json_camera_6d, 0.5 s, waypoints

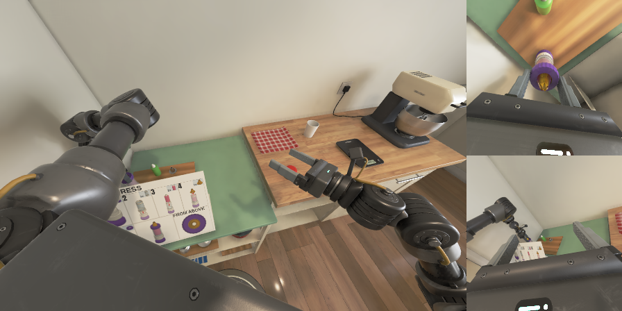R 145 8 435, -71 -47 52, 68 -26 69, 110. L -507 100 731, 0 67 74, 76 48 -43, 54. Camera 1615, 0 -67 -74
{"right": {"position": [0.145, 0.008, 0.435], "rotation": [0.188, -0.844, -0.503, 0.677, -0.259, 0.688], "gripper": 0.110}, "left": {"position": [-0.507, 0.100, 0.731], "rotation": [0.648, -0.566, 0.510, 0.762, 0.482, -0.432], "gripper": 0.054}}

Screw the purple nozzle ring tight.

{"right": {"position": [0.144, 0.007, 0.436], "rotation": [0.188, -0.844, -0.503, 0.678, -0.259, 0.688], "gripper": 0.110}, "left": {"position": [-0.507, 0.103, 0.733], "rotation": [0.981, 0.144, -0.128, -0.192, 0.727, -0.659], "gripper": 0.044}}
